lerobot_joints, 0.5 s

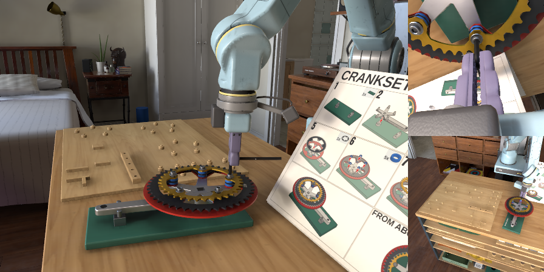R joints -31 44 -15 98 3 46 14, 564 193 943, 2 -1 -100, -29 -96 0, 4. Torso joints 580. Base. Camera 822 714 1156, -34 -89 -29, -93 35 1
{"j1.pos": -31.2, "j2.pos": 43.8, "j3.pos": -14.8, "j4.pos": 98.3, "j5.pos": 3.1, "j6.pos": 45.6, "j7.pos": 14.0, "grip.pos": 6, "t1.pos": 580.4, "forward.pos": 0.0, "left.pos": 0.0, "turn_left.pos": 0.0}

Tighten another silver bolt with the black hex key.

{"j1.pos": -40.6, "j2.pos": 47.5, "j3.pos": -30.0, "j4.pos": 96.3, "j5.pos": 17.0, "j6.pos": 52.4, "j7.pos": 55.5, "grip.pos": 0, "t1.pos": 580.5, "forward.pos": 0.0, "left.pos": 0.1, "turn_left.pos": 0.0}
